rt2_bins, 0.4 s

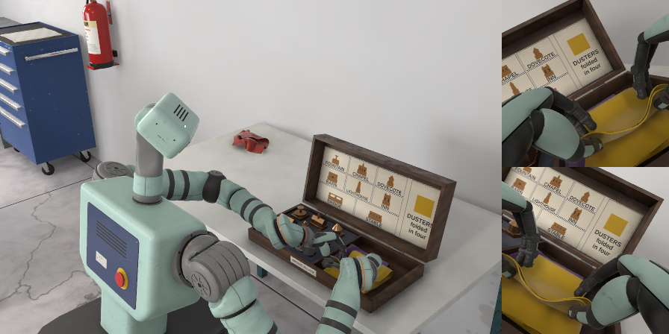R 514 -281 59, 32 37 -87, 94 0 34, 10, tips 12 28 105, 17 50 106, 3 51 105. L 514 -192 58, 31 -37 -87, -94 0 -34, 10, tips 12 -28 104, 18 -51 105, 3 -51 105. Base. Camera -484 -998 953, 59 68 -43, 75 -66 -3

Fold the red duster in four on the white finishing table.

0 127 128 131 128 128 128 176 128 124 128 128 132 128 128 132 128 126 128 131 128 128 128 173 128 133 128 128 123 128 128 123 128 128 128 128
